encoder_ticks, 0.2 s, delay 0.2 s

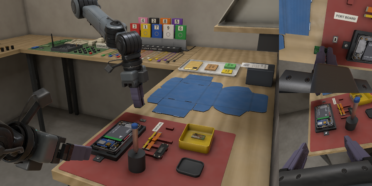R joints -11 40 -13 86 -72 7 168, 272 -216 103, 0 82 -57, 100 0 -1, 90. L joints -25 19 -27 109 3 -71 28, 256 163 52, 15 0 -99, -3 -100 0, 8. Torso joints 707. Base. Camera 641 -583 426, -42 83 -37, 89 45 -2
1926,2502,1906,3026,1229,2122,3961,90,1760,2259,1739,3291,2083,1239,2366,8,707,0,0,2048

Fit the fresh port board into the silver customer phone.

1927,2502,1905,3026,1229,2122,3961,90,1810,2241,1748,3262,1833,1238,2176,0,707,0,0,2048
